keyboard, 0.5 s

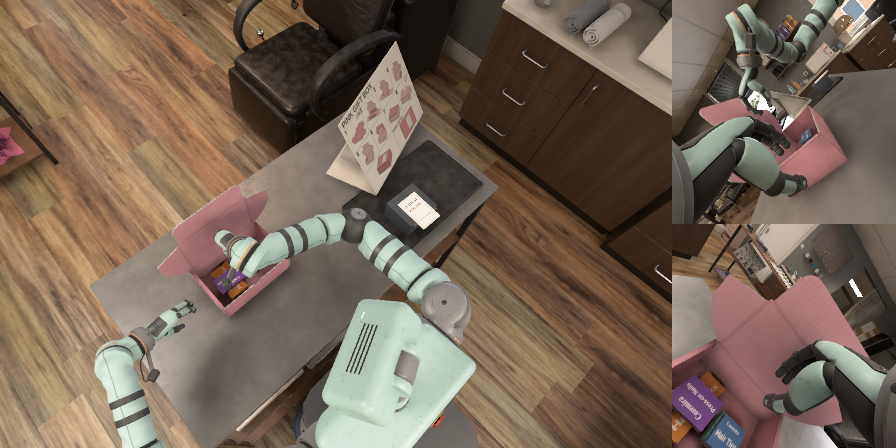R -237 1052 472, -4 98 19, -70 -17 70, 25, tips 13 20 105, 17 57 105, 3 57 105. L -341 1130 306, 29 88 39, -51 48 -71, 40, tips 13 -13 105, 18 -65 105, 3 -65 105. Base. Camera 1252, 4 89 46, 100 -4 0

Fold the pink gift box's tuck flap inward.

R> d4 r101 w29 i5 q1 j11 x12 thumb 0 6 -1 index 0 -4 -1 middle 1 -3 0 L> d36 f17 w20 i7 l5
